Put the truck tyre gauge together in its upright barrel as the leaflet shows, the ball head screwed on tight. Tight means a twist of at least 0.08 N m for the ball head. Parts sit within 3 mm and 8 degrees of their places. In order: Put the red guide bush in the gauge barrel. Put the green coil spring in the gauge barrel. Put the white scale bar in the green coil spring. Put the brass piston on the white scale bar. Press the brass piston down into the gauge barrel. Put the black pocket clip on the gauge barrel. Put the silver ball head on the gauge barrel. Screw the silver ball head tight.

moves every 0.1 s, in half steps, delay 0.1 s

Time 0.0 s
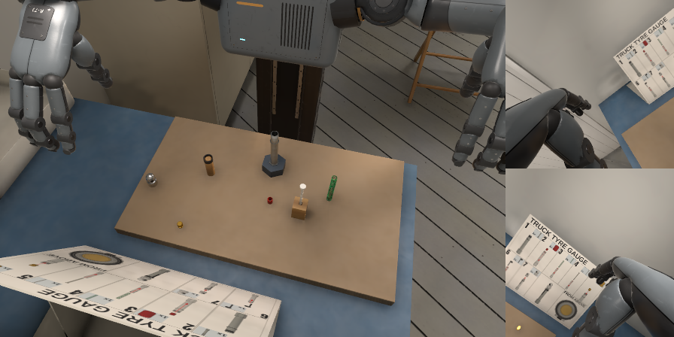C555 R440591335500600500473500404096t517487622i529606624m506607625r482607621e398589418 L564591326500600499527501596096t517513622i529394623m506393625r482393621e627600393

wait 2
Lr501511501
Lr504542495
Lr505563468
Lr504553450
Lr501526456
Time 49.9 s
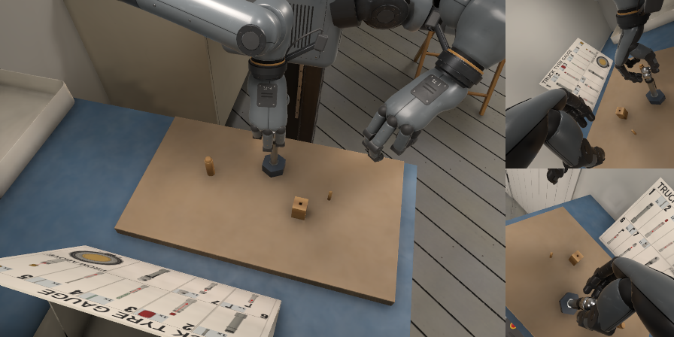C555 R506645372501595532497532405028t517524624i525568625m506569625r487540566e423569403 L552625347496600497585505552044t517484624i526423625m506423625r487460567e635619412

R500500500
hold
hold
R502500503500494500500t500503500i500497500m500497500
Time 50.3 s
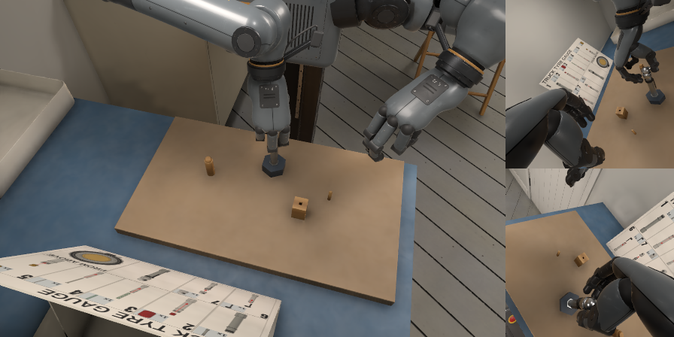C555 R506645372498595532506532406028t517524624i525568625m506569625r487540566e421571404 L552625347496600497585505552044t517484624i526423625m506423625r487460567e635619412

R504500505500488500500t500506500i500495500m500495500
R502500503500488500500m500495500
R500500500500492500500t500505500i500495500m500495500
R500500500500494500500t500499500i500495500m500499500
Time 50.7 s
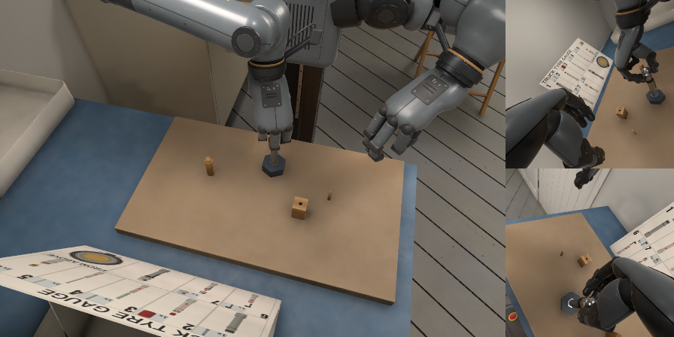C555 R507645373496595532513532406019t517529624i525564625m506565625r487540566e421571404 L552625347496600497585505552044t517484624i526423625m506423625r487460567e635619412

R500500500500496500500t500499500i500495500
Rt500506498i500499499m500497498
R500500500500506500500t501514496i500497498m500494497r500500498
R498500501500524500500m500495498r500500497
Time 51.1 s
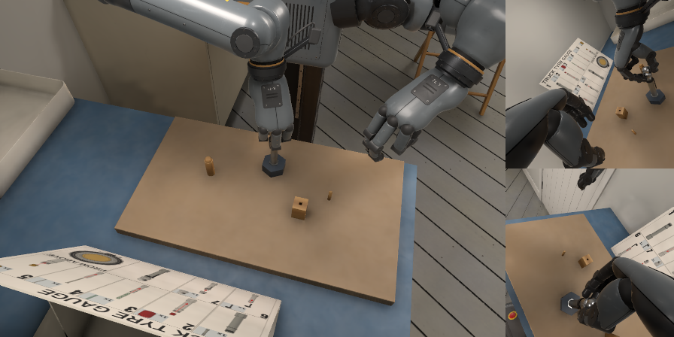C555 R507645372495595532514532406018t517528624i525562625m506564624r487540566e420572403 L552625347496600497585505552044t517484624i526423625m506423625r487460567e635619412

R497500500501546502500t501513497i500495499m500494499
R497500500501574502500t501513497m500493498r500500497e529474499
R496500501500598500500i500494499r500500497
R494500502500608500500t502515496i499493498m500492497
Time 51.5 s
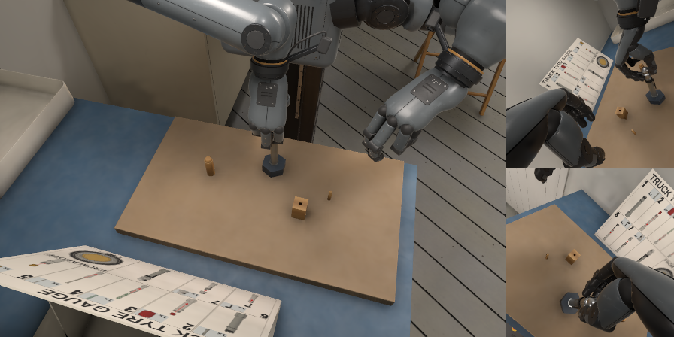C555 R506645372509595531473533409016t517531623i525562625m506564625r487540563e424569403 L552625347496600497585505552044t517484624i526423625m506423625r487460567e635619412

R494502502500610500500t502517495i499492497m500491496r500500497e541476492
R495502504500610500500t502518494
R496500505500610500500r500501497
R496500505502610499500e532492494
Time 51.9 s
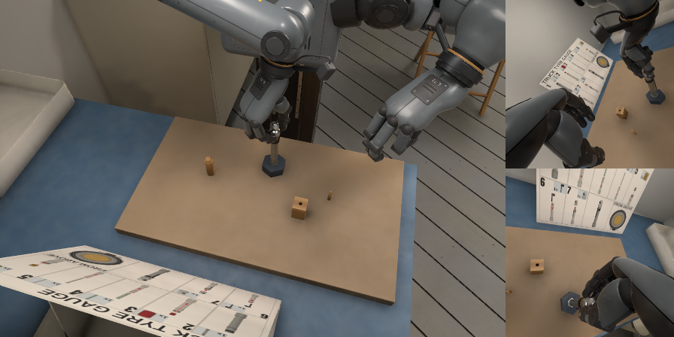C555 R506645372529595514415532458015t517531623i525561624m506563624r487540559e433564402 L552625347496600497585505552044t517484624i526423625m506423625r487460567e635619412

R498500507502610499500r500501498
R498502507500610500500
R499502506501610502500
R502500506500610500500r500501499e509498498
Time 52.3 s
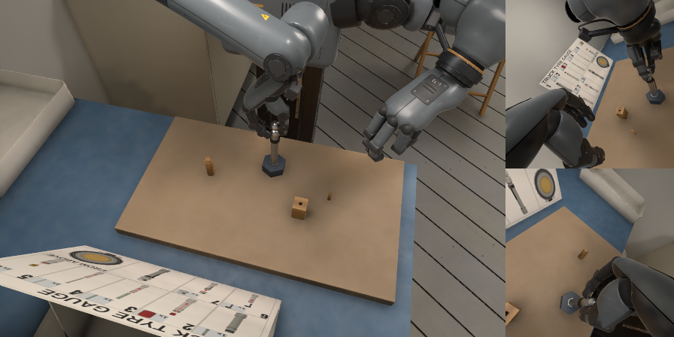C555 R505645373530595488412532535015t516531623i525561624m506563624r487542557e438563400 L552625347496600497585505552044t517484624i526423625m506423625r487460567e635619412

R502500506500610500500
R504500505502610499500
R504502505500610497500e490494507
R504502502499610498500
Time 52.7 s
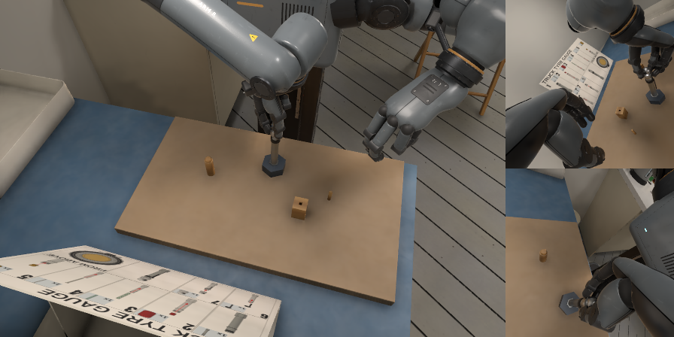C555 R505645373511595470467532589015t516531623i525561624m506563624r486543556e439563400 L552625347496600497585505552044t517484624i526423625m506423625r487460567e635619412

R505500504500608500500
R506500501500608500500
R506502498500610500500e486478525
R506500498499610498500
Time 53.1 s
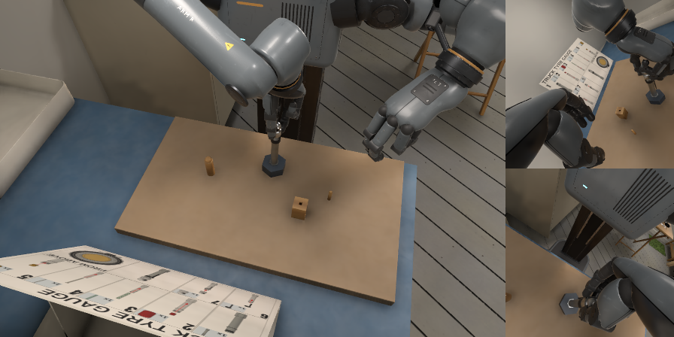C555 R506645374484595471543533584015t516531623i525561624m506563624r486543556e436560403 L552625347496600497585505552044t517484624i526423625m506423625r487460567e635619412

R504500499499610498500
R503500498500610500500t504517495
R504500495500608500500
R502502493500608500500e526448548
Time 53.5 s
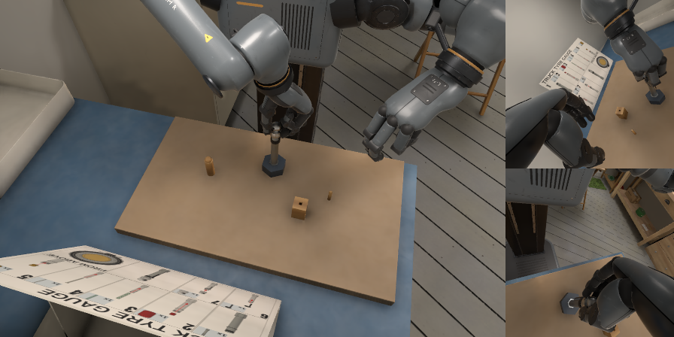C555 R506645374468594492591533524015t517531623i525561624m506563624r486543556e435553410 L552625347496600497585505552044t517484624i526423625m506423625r487460567e635619412

R501500494499606498500
R500500497499588498500
R500500497500562500500
R499500498500532500500t501515495i500494498m500492497
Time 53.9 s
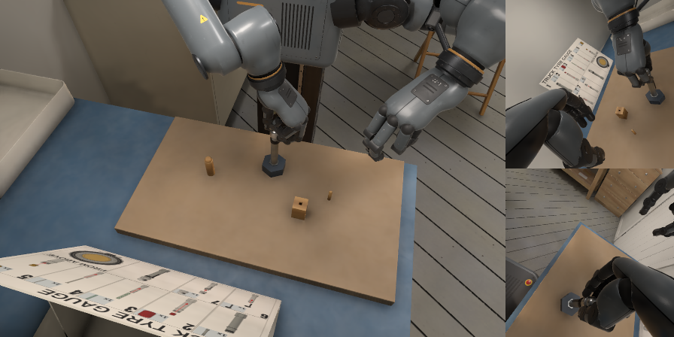C555 R507645374471594515585533459015t518531623i525561624m506563624r486543556e442543420 L552625347496600497585505552044t517484624i526423625m506423625r487460567e635619412

Rt501512497i500496499m500494498
hold
hold
R500500500500496503500t500506498i500497499m500497499
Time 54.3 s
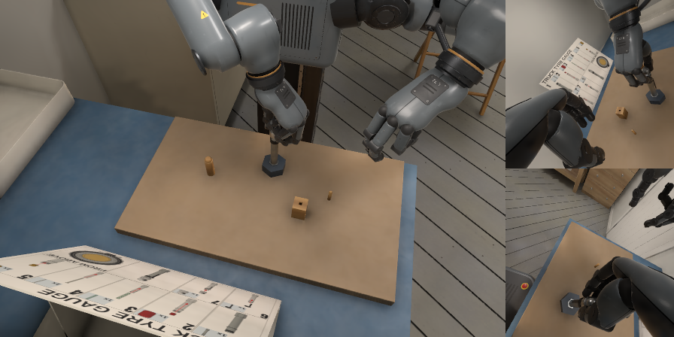C555 R507645374472594518581533451015t518531624i525561624m506563624r486543556e445541422 L552625347496600497585505552044t517484624i526423625m506423625r487460567e635619412

R500500500500492503500t500501500i500499500m500499500
R498502501500488500500t500499500i500501500m500501500
R498500501502484499500t500499500i500502500m500502500
R500500503500470500500t500499500i500503500m500503500
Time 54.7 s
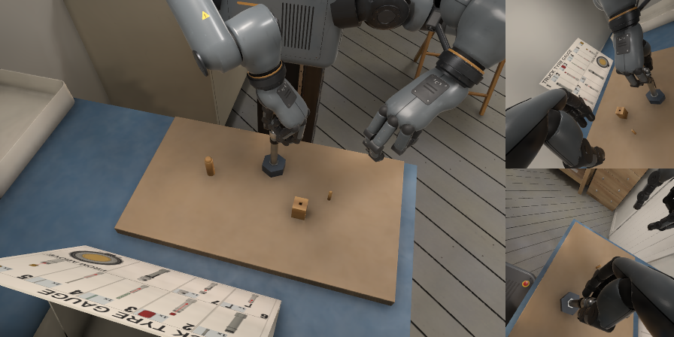C555 R507645374471594515584533457018t518529624i525562624m506564624r486543556e444541422 L552625347496600497585505552044t517484624i526423625m506423625r487460567e635619412

R500500503500450500500t500498500i500503500m500503500
R498500504500424500500t500496500i500504500m500504500
R498500504500404500500t500497500m500502500
R498500504500396500500r500499504
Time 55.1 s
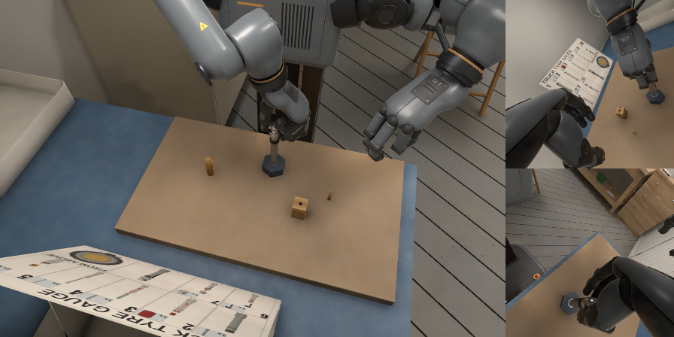C555 R506645374467594501594533499025t517526624i525566624m506568624r486543556e438547416 L552625347496600497585505552044t517484624i526423625m506423625r487460567e635619412

R496500505501396502500i500501500r500499505
R496500505501396502500i500501500r500500506
R495500504500394500500i500501500r500499506
R494500502500394500500r500499505e511526472
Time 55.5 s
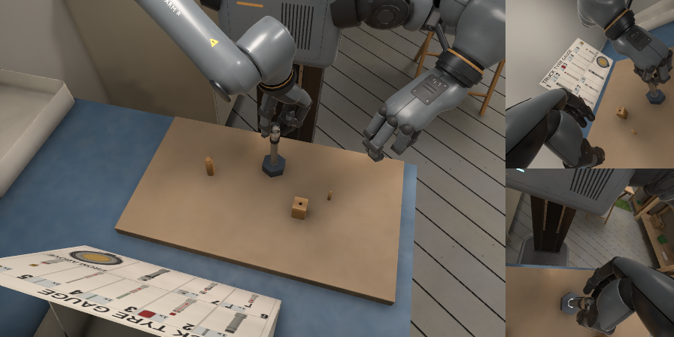C555 R506645374476594477567533567027t517525624i525568624m506569624r487542562e434557407 L552625347496600497585505552044t517484624i526423625m506423625r487460567e635619412

R494500499501396502500t499500500r500499504
R494500499501396502500
R494502499500394500500e517510485
R496500498500394500500
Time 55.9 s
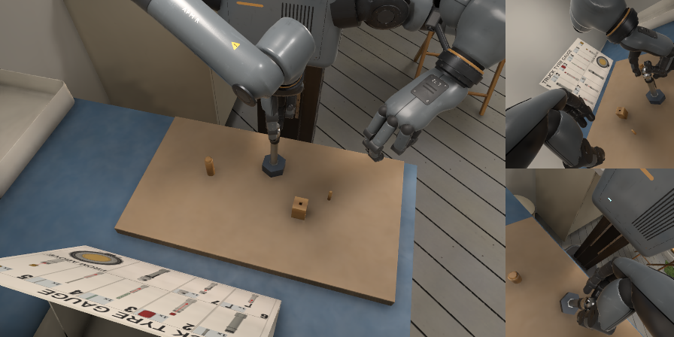C555 R505645373500595468499532595027t517525624i525568624m506569624r487541566e436562402 L552625347496600497585505552044t517484624i526423625m506423625r487460567e635619412

R496500498498394501500
R498500497498394501500
R498500494500394500500e506500498
R498500494500394500500
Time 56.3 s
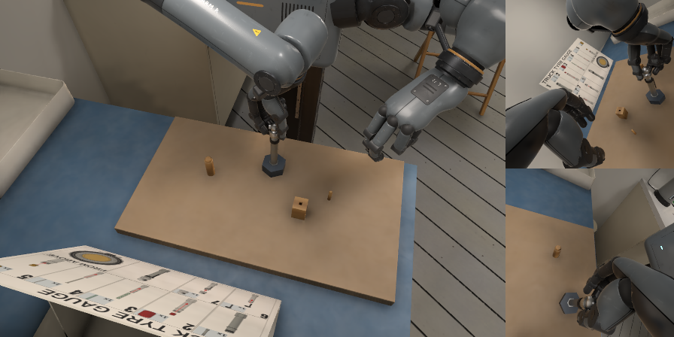C555 R505645373524594478431533565027t516525624i525568624m506569624r487541567e438564400 L552625347496600497585505552044t517484624i526423625m506423625r487460567e635619412

R499500496498396501500
R502500496498396501500
R504500495500394500500e483500507
R504500495500394500500
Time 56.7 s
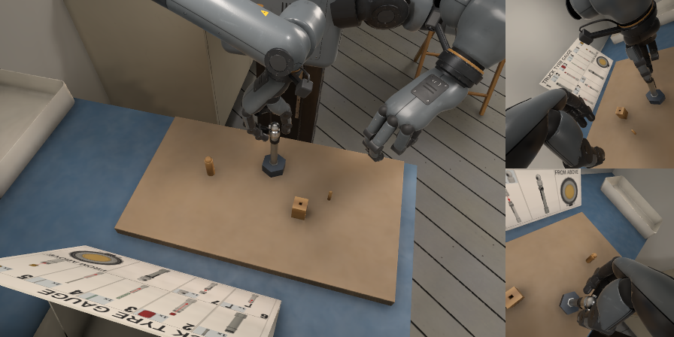C555 R506645372533595502406533496027t516525624i525568624m506569624r487541567e436564400 L552625347496600497585505552044t517484624i526423625m506423625r487460567e635619412

R502498496498396501500
R503498498500396500500e467508509
R504500499500394500500
R507500500500394500500
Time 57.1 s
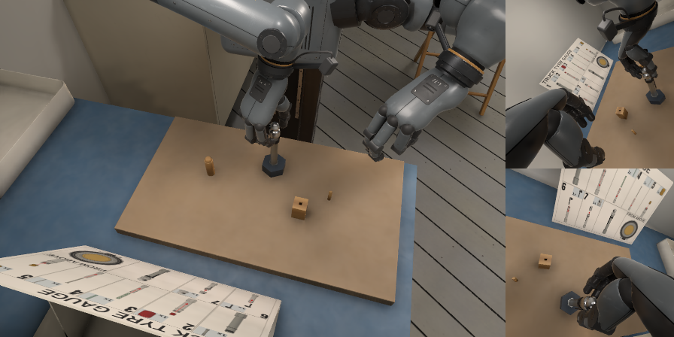C555 R506645372521594525437533429027t516525624i525568624m506569624r487541567e430565402 L552625347496600497585505552044t517484624i526423625m506423625r487460567e635619412

R506500501500398500500
R503500500500416500500e468522506
R503500500499440498500
R501500502499466498500
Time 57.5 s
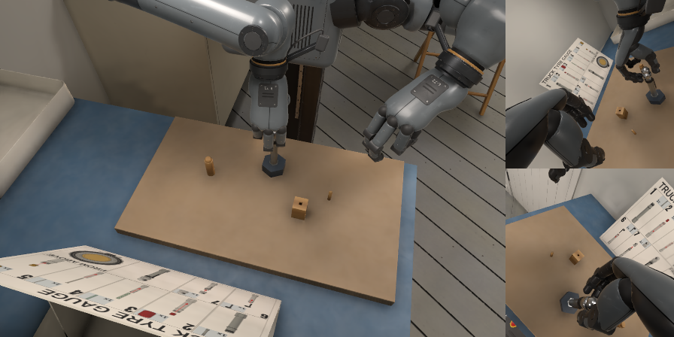C555 R506645372501595533496533406027t516525624i525568624m506569624r487541567e423570403 L552625347496600497585505552044t517484624i526423625m506423625r487460567e635619412

hold
R500500500
hold
Rt500504500i500498500m500497500
R500500500500496500500t500506500i500496500m500495500
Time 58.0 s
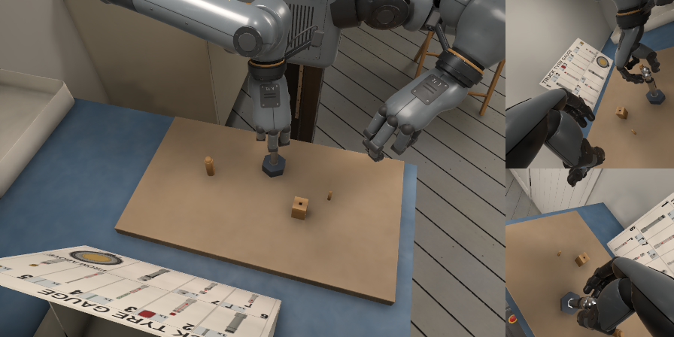C555 R507645373498595532506532406027t516525624i525568624m506569624r487541567e421572403 L552625347496600497585505552044t517484624i526423625m506423625r487460567e635619412

R501500502501490502500t500506500m500495500
R501500502500488500500t500506500i500496500m500495500
R500500500500490500500t500501499i500496500m500500499
R500500500500492500500i500496500m500500499
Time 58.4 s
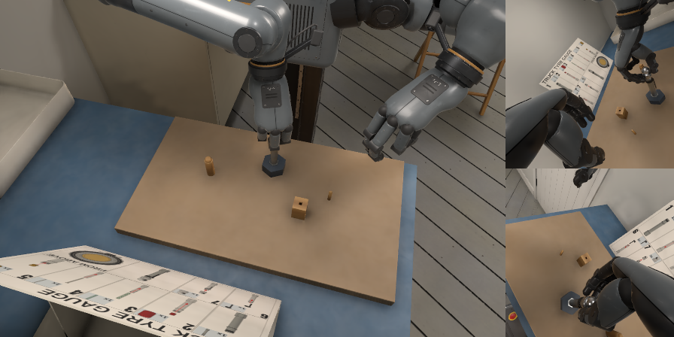C555 R507645373496595532511532406019t517530624i525564624m506565625r487541567e421572403 L552625347496600497585505552044t517484624i526423625m506423625r487460567e635619412

Rt500503499i500499500m500499499
Rt501510498i500498499m500495499r500500499
R500500500500506500500t502516496i500496498m500493498r500500497
R499500498500524500500i500495498m500493498
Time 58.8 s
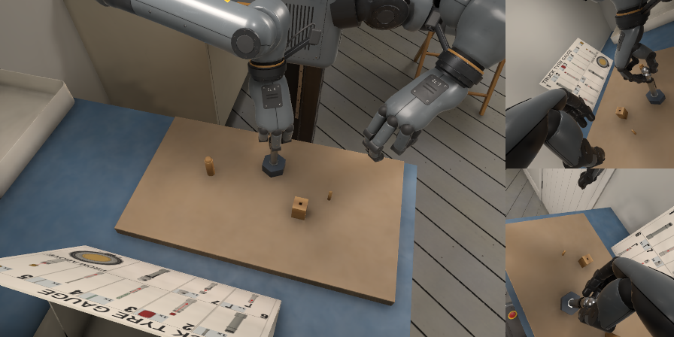C555 R507645373494595532515532407017t517530624i525563625m506565624r487541566e420573403 L552625347496600497585505552044t517484624i526423625m506423625r487460567e635619412

R497500500500546500500t501514496i500494498r500500497
R496500501502574499500t501514496m500492497r500500497e527472500
R496500501502598499500
R496500501501608502500t501516495i499494498r500500497
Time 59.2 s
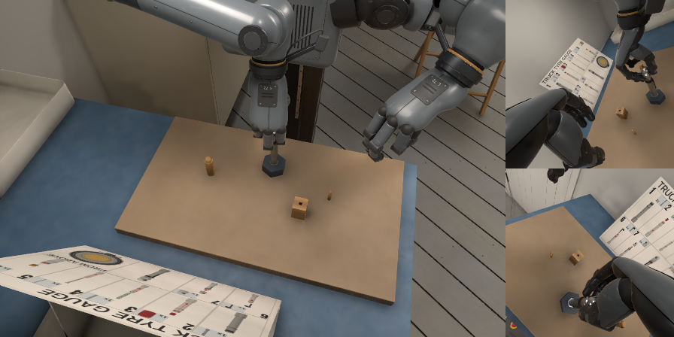C555 R506645372506594532483533407015t517532624i525563624m506564624r487541563e424569403 L552625347496600497585505552044t517484624i526423625m506423625r487460567e635619412

R494500502501610502500t502517494i499493498m500491497r500500497
R494500502500610500500t502519494i499492498m500490497e540482493
R495500504500610500500r500501497
R496500505500610500500
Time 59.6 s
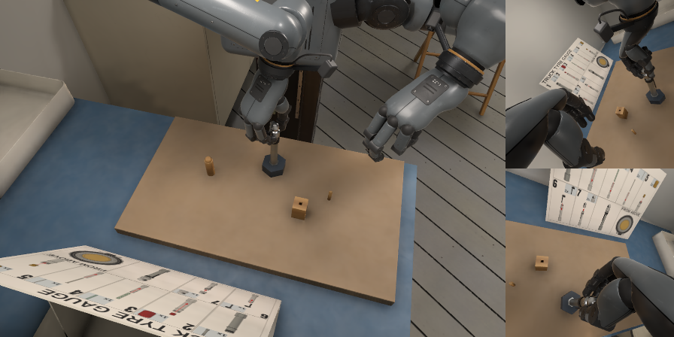C555 R506645372528594518420533450015t517532623i525562624m506564624r487541559e432565401 L552625347496600497585505552044t517484624i526423625m506423625r487460567e635619412

R498500507500610500500e527496493
R498500507500610500500r500501499
R499500506500610500500
R502502506502610499500e508500497
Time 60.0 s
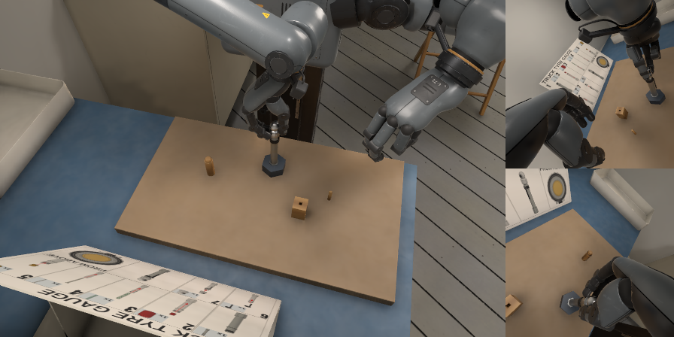C555 R505645373531595491409532526015t517532624i525562624m506564625r487542557e438564400 L552625347496600497585505552044t517484624i526423625m506423625r487460567e635619412

R502502506502608499500
R504500505500610500500
R504500505500610500500
R504500502499610498500e487490512
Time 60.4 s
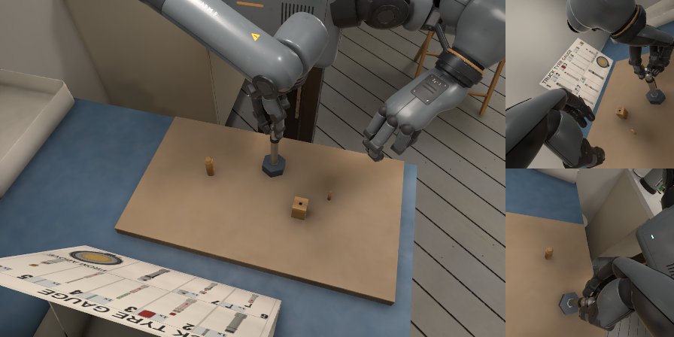C555 R505645373514595471458532585015t517532624i525562624m506564625r486542557e439564399 L552625347496600497585505552044t517484624i526423625m506423625r487460567e635619412

R506500501499610498500
R506500501500610500500
R504500499500608500500
R504500499499608498500e488470531
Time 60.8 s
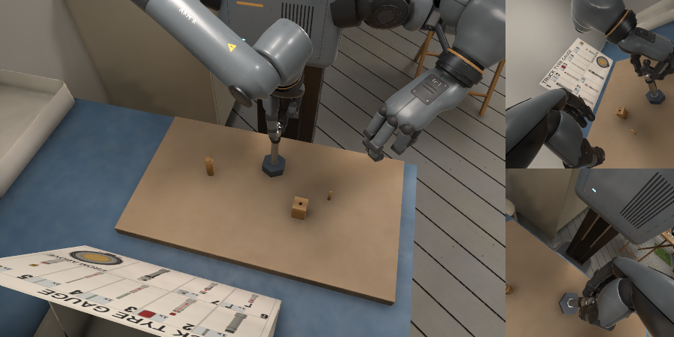C555 R506645374487595470534532588015t517532624i525562624m506564625r486543557e436561402 L552625347496600497585505552044t517484624i526423625m506423625r487460567e635619412

R504502499499610498500
R503500498500610500500
R502500496500610500500
R502500493498610501500
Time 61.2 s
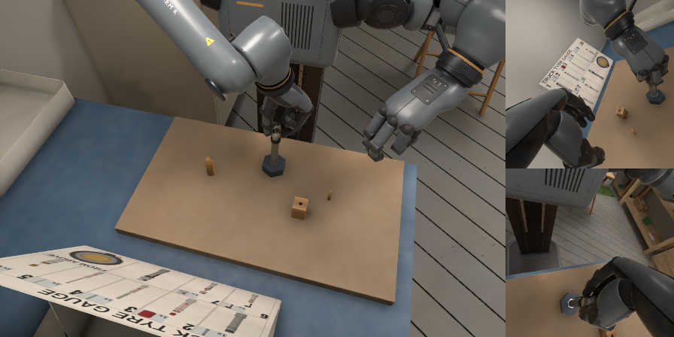C555 R506645374469594489588533534015t517532624i525562624m506564625r486542557e434554409 L552625347496600497585505552044t517484624i526423625m506423625r487460567e635619412

R501500494498604501500
R500500497500586500500
R499500498500562500500
R499500498498534501500
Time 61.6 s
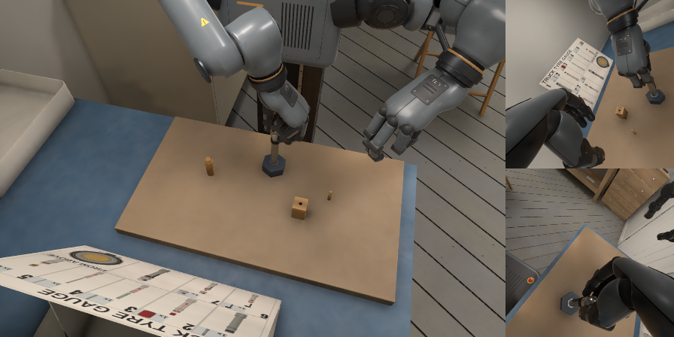C555 R507645374470594514587533464015t517532624i525562624m506564625r486542557e441544419 L552625347496600497585505552044t517484624i526423625m506423625r487460567e635619412

hold
hold
hold
hold
hold
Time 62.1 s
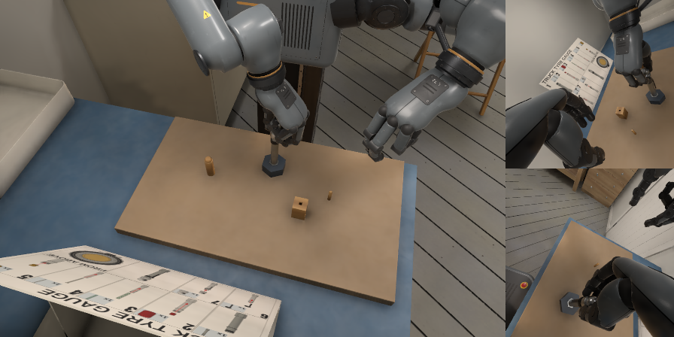C555 R507646373471594517580533451015t517532624i525562624m506564625r486542557e444541421 L552625347496600497585505552044t517484624i526423625m506423625r487460567e635619412

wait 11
Rt501518494m500490496
Rt500511497i500495499m500494498
R498500501502496499500t500502500i500499500m500499500
R500500503502490499500t500499500i500501500m500501500
R498500501500488500500t500499500i500502500m500502500
R498500501500480500500t500499500i500502500m500502500
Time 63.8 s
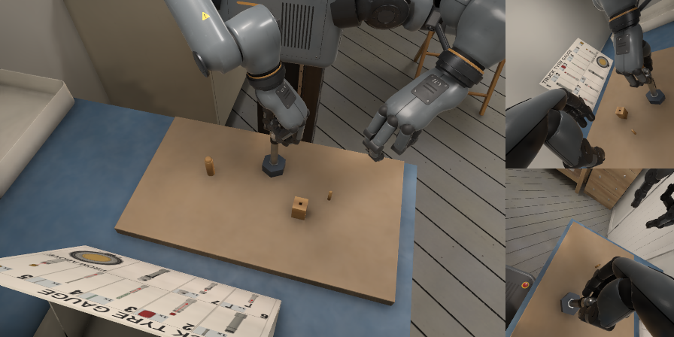C555 R507646374471594517582533454017t517530624i525563625m506565625r486542557e443542421 L552625347496600497585505552044t517484624i526423625m506423625r487460567e635619412

R500500503501464502500t500498500i500503500m500503500
R500500503501444502500t500494500i500505500m500505500r500499503
R498500504500418500500i500503500r500498506
R498500504500400500500t500497500i500502500m500501500r500498507
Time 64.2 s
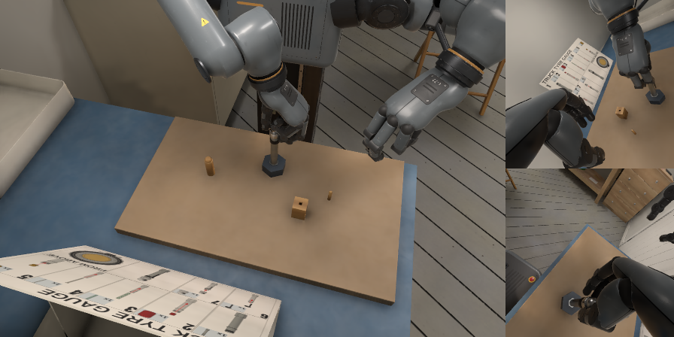C555 R506645374467594508592534478023t517528624i525566625m506568625r487542557e439546417 L552625347496600497585505552044t517484624i526423625m506423625r487460567e635619412

R496500505500396500500r500499506
R496500505502394499500r500500504e494540462
R496500505501394502500r500500503
R497500502501396502500
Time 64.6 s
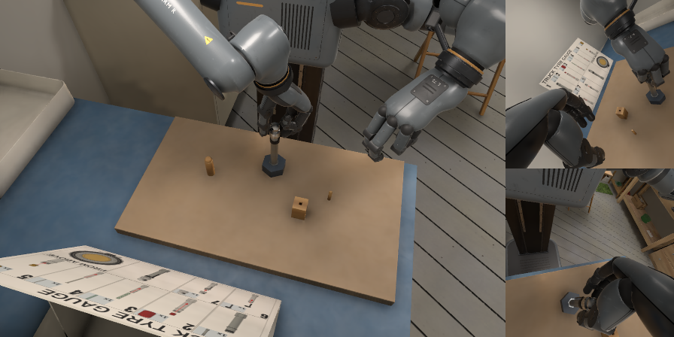C555 R506645374472595484581533549028t516524624i525568625m506569625r487540565e433556408 L552625347496600497585505552044t517484624i526423625m506423625r487460567e635619412

R496502501500396500500
R493502500500394500500
R493500500500394500500e517512483
R496500498500394500500
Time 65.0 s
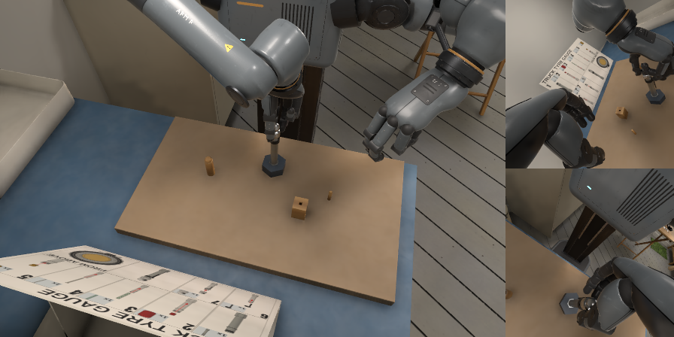C555 R505645374492595468521532592028t517525624i525568625m506569625r487540567e435562402 L552625347496600497585505552044t517484624i526423625m506423625r487460567e635619412

R496500498498394501500
R495500496498396501500
R496500495498396501500e509500498
R498500494498394501500
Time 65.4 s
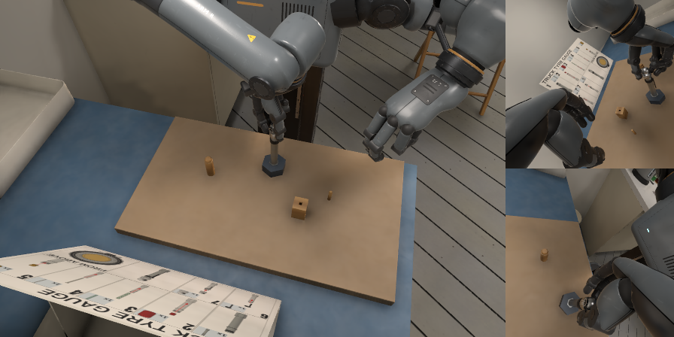C555 R505645373518594472449533580028t517525624i525568625m506569625r487540567e437564399 L552625347496600497585505552044t517484624i526423625m506423625r487460567e635619412

R499500496501394502500
R501500494501394502500e492498503
R501500494500394500500
R502498496499396498500
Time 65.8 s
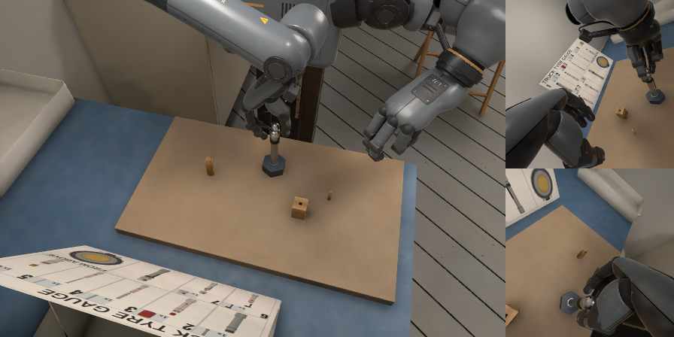C555 R505645372532595494407532518028t517525624i525568625m506569625r487540567e437564399 L552625347496600497585505552044t517484624i526423625m506423625r487460567e635619412

R505498496499396498500e474502509
R505500496498394501500
R505500496498394501500
R506500498500394500500
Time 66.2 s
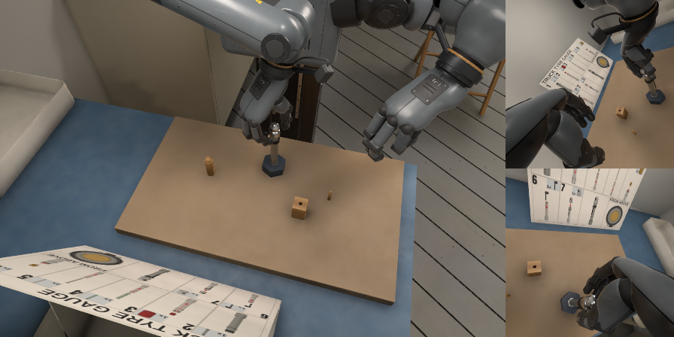C555 R506645372527595518422533446028t517525624i525568625m506569625r487540567e432565401 L552625347496600497585505552044t517484624i526423625m506423625r487460567e635619412

R504500499500394500500e460520510
R504500502500404500500
R504500502500422500500
R503500500500446500500
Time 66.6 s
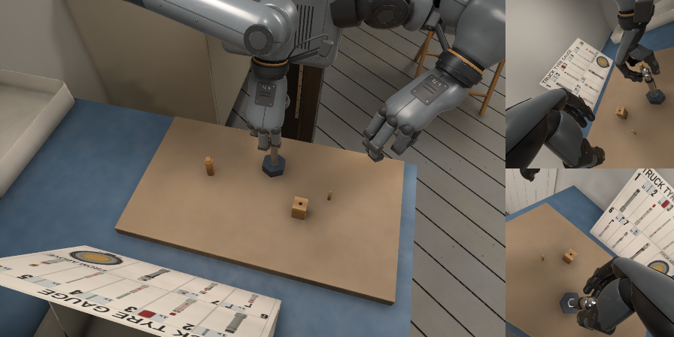C555 R506645373506595532482533407028t517525624i525568625m506569625r487540567e424570403 L552625347496600497585505552044t517484624i526423625m506423625r487460567e635619412

R500500500500474500500
hold
hold
R501500502502496499500t500503500i500498500m500498500
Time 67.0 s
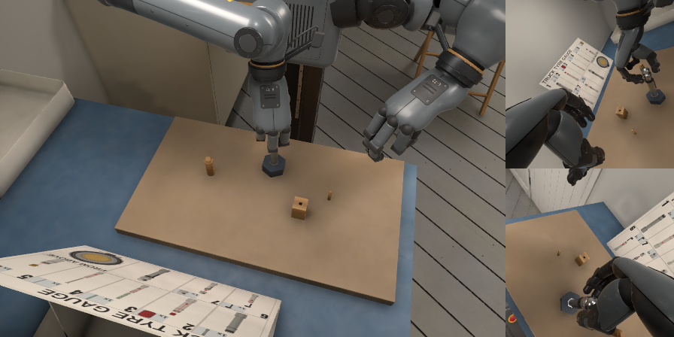C555 R506645372498595532506532406028t517525624i525568625m506569625r487540567e421572403 L552625347496600497585505552044t517484624i526423625m506423625r487460567e635619412

R501500502500490500500t500507500i500495500m500494500
R501498502500488500500
R501498502500490500500t500507500i500495500m500494500
R500500500500492500500t500501499i500495500m500499499
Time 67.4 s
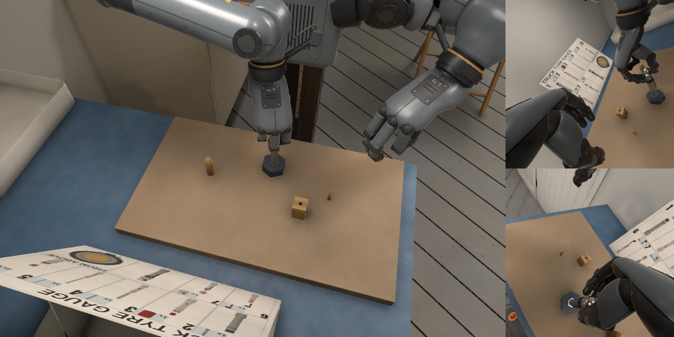C555 R507645373496594532511533406019t517529624i525565625m506565625r487540567e420573403 L552625347496600497585505552044t517484624i526423625m506423625r487460567e635619412

R500500500t500503499i500499500m500498499
Rt501510497i500497499m500495498r500500499
R500500500500506500500t502517495i500495498m500492497r500500497
R500500500500524500500
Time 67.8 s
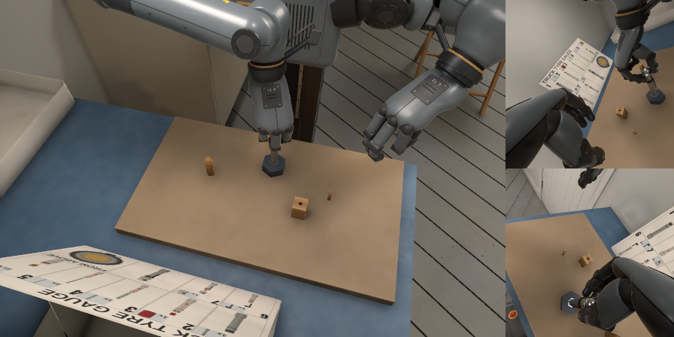C555 R507645373495594532515533407018t517530624i525563625m506564625r487540566e420574403 L552625347496600497585505552044t517484624i526423625m506423625r487460567e635619412

R497500500500546500500t501514496i500494498r500500497e516480501
R496500501500574500500r500500497
R496500501500596500500r500500497
R496500501500608500500t502515495r500500497e542474494
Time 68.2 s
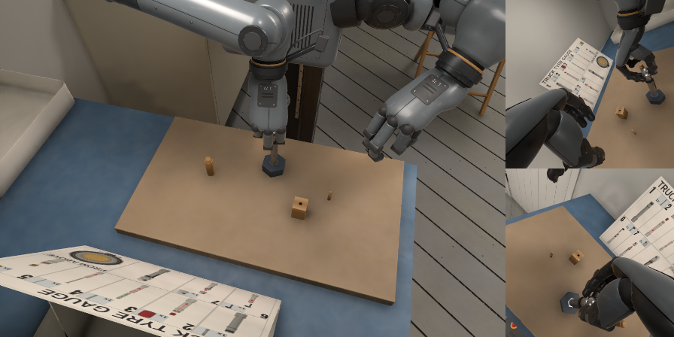C555 R506645373506595532482533407015t517531624i525562624m506564625r487540563e423570403 L552625347496600497585505552044t517484624i526423625m506423625r487460567e635619412

R494500502500610500500t502517495i499493498m500491497r500500497
R495500504500610500500t502519494i499492497
R495500504502610499500m500490496r500501498e536488491
R496500505502610499500r500501498
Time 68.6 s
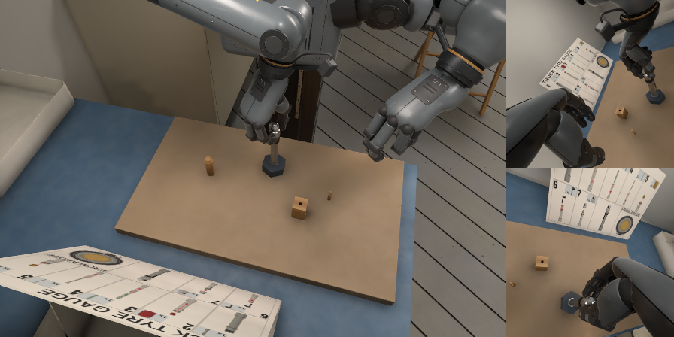C555 R506645372528595517420532449015t517532623i525562624m506564625r487540559e432566401 L552625347496600497585505552044t517484624i526423625m506423625r487460567e635619412

R498500507500610500500
R498500507501610502500e520498493
R499500506500610500500r500501499
R502500506500610500500
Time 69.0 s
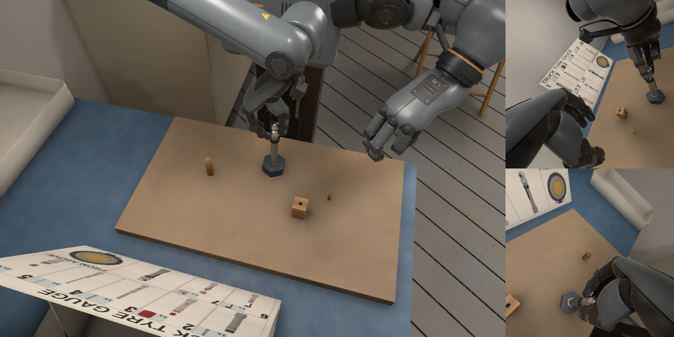C555 R505645373531595491409532526015t516532624i525562624m506564624r487541557e437564399 L552625347496600497585505552044t517484624i526423625m506423625r487460567e635619412

R502500506502610499500e501498502
R502500506499610498500
R504500505499610498500
R504500502500608500500
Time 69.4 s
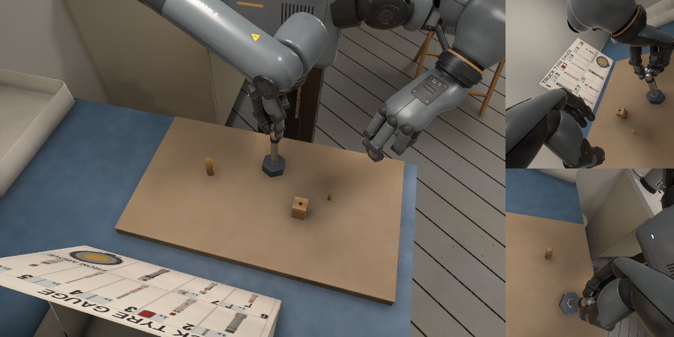C555 R505645373514595471458533585015t516532624i525562624m506564624r486542556e438564400 L552625347496600497585505552044t517484624i526423625m506423625r487460567e635619412

R506500501500610500500e485488513
R506500501499610498500
R506500501499610498500
R504500499500610500500e487474529
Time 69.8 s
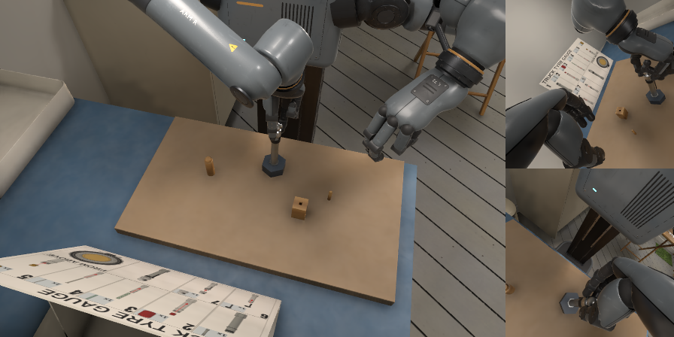C555 R506645374487594470534533588015t516532624i525562624m506564624r486542556e435562402 L552625347496600497585505552044t517484624i526423625m506423625r487460567e635619412

R503500498500608500500
R505500496499608498500
R504500495499610498500
R502500496500610500500e524446547
